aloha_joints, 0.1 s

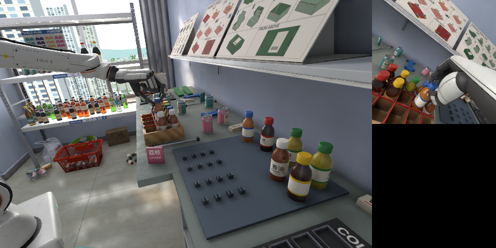R joints -17 -6 110 -78 50 69, 670 40 1016, 40 -18 -90, 80 -41 44, 20, tips 21 42 177, 33 84 178, 9 84 177, -14 61 80, -31 59 72. Torso joints 305. Base. Camera 291 -667 1219, 55 74 -39, 78 -63 -8
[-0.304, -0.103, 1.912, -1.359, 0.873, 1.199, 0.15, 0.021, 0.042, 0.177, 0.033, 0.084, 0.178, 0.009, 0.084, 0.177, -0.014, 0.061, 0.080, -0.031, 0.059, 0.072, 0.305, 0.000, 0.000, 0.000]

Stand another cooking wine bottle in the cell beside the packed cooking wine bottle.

[-0.303, -0.092, 1.967, -1.413, 0.837, 1.305, 0.04, 0.022, 0.060, 0.172, 0.032, 0.076, 0.175, 0.008, 0.077, 0.174, -0.015, 0.061, 0.080, -0.030, 0.059, 0.073, 0.305, 0.000, 0.000, 0.000]
